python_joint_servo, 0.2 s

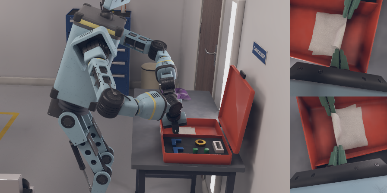R joints 45 65 -45 107 -100 61 -65, 437 -318 36, 18 40 -90, 98 1 20, 2. L joints 94 -9 -107 73 -112 47 0, 438 -202 33, 19 -41 -89, -98 0 -20, 2. Torso joints 470. Base. Camera 231 -2024 887, 3 93 -36, 100 -1 4
right.servo_j([0.784, 1.134, -0.781, 1.859, -1.750, 1.063, -1.128])
right.gripper.move(0.002)
left.servo_j([1.635, -0.158, -1.874, 1.282, -1.962, 0.826, 0.008])
left.gripper.move(0.002)
torso.move(0.470)
base.move(0.000, 0.000, 0.000)

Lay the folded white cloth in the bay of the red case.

right.servo_j([0.782, 1.134, -0.781, 1.864, -1.753, 1.063, -1.123])
right.gripper.move(0.023)
left.servo_j([1.634, -0.149, -1.875, 1.289, -1.964, 0.824, 0.006])
left.gripper.move(0.024)
